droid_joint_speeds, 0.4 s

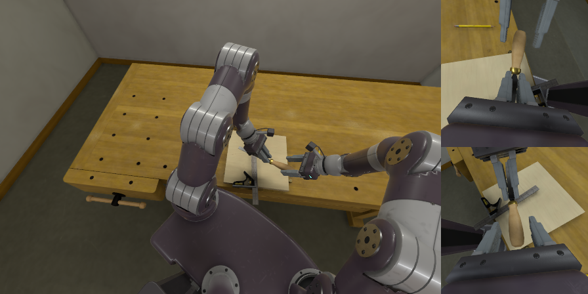R joints -10 40 22 97 70 47 28, 414 29 156, -13 67 -73, 98 19 0, 60. L joints 14 37 24 112 80 44 9, 398 116 142, 12 -67 -73, -99 -17 -1, 15. Torso joints 857. Camera -4 44 837, 39 32 -86, 63 -77 0

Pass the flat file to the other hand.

[-0.01, 0.06, 0.03, -0.04, 0.05, -0.02, -0.05, 0.36, 0.00, 0.00, 0.00, 0.00, 0.00, 0.00, 0.00, 1.00, 0.000]
